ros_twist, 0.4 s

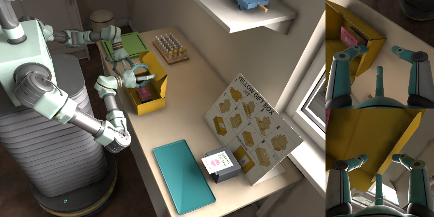R 530 -36 185, 97 15 -16, 16 3 99, 63, tips 0 -40 147, 35 20 147, -35 17 146. L 458 148 64, 7 -56 -82, -84 42 -36, 64, tips 0 40 147, 35 -20 147, -35 -20 146. Base. Camera 200 -979 1036, 27 61 -74, 92 -38 2

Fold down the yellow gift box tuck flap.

right_twist: {linear: {x: -0.055, y: -0.006, z: 0.058}, angular: {x: -0.05, y: 0.02, z: 0.02}}
right_gripper: {position: 0.062}
right_thumb: {thumb_x: 0.000, thumb_y: 0.000, thumb_z: 0.000}
right_index: {index_x: 0.000, index_y: 0.000, index_z: 0.000}
right_middle: {middle_x: -0.001, middle_y: 0.003, middle_z: 0.001}
left_twist: {linear: {x: 0.011, y: 0.056, z: 0.099}, angular: {x: -0.16, y: 0.08, z: 0.05}}
left_gripper: {position: 0.062}
left_thumb: {thumb_x: 0.000, thumb_y: 0.000, thumb_z: 0.000}
left_index: {index_x: 0.005, index_y: -0.004, index_z: 0.001}
left_middle: {middle_x: 0.000, middle_y: 0.000, middle_z: 0.000}
cmd_vel: {linear: {x: 0.000, y: 0.000}, angular: {z: 0.000}}
